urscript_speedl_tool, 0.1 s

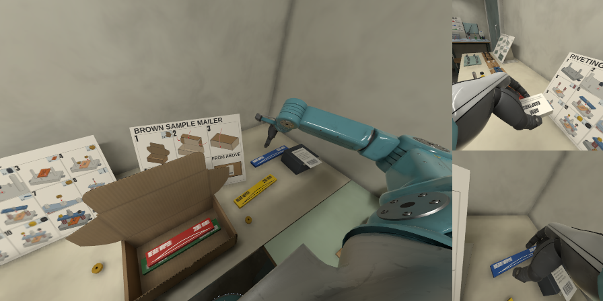R 181 400 511, -19 98 8, 41 0 91, 34, tips 15 13 124, 15 80 125, 6 44 74. L -575 373 3, -19 70 69, 96 0 27, 29, tips 15 -16 125, 15 -75 126, 6 -45 63. Base. Head -31 42. Camera 569, 0 67 74, 100 0 0

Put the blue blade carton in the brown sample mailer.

speedl(in_tool([-0.011, 0.024, 0.023, 0.04, -0.04, -0.26]), a=5) # right
rq_move(164) # right
set_thumb([0.000, 0.000, 0.000]) # right
set_index([0.000, 0.000, 0.000]) # right
set_middle([0.000, 0.000, 0.000]) # right
speedl(in_tool([0.000, 0.000, 0.000, 0.00, 0.00, 0.00]), a=5) # left
rq_move(219) # left
set_thumb([0.000, 0.000, 0.000]) # left
set_index([0.000, 0.000, 0.000]) # left
set_middle([0.000, 0.000, 0.000]) # left
set_base([0.000, 0.000, 0.00])
set_head([0.00, 0.00])
